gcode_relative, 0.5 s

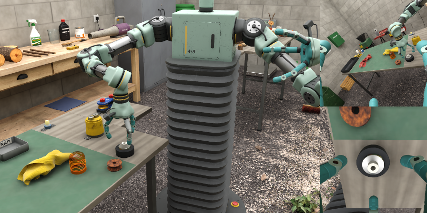R 472 -226 82, 0 0 -100, -68 -74 0, 96, tips 0 -56 147, 49 28 147, -48 28 147. L 459 303 440, 28 -96 -7, -96 -28 -6, 142, tips 0 82 147, 71 -41 147, -71 -41 147. Base. Camera 1475 283 661, -87 -31 -38, -32 95 -2

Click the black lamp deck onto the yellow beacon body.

T1 G91 G1 X-1.9 Y0.0 Z-45.8 A0.0 B0.0 C0.0 S69.7
T1 M100 (thumb) 0.0 14.4 -0.9
T1 M100 (index) -15.7 -9.3 -1.0
T1 M100 (middle) 16.3 -9.4 -1.5
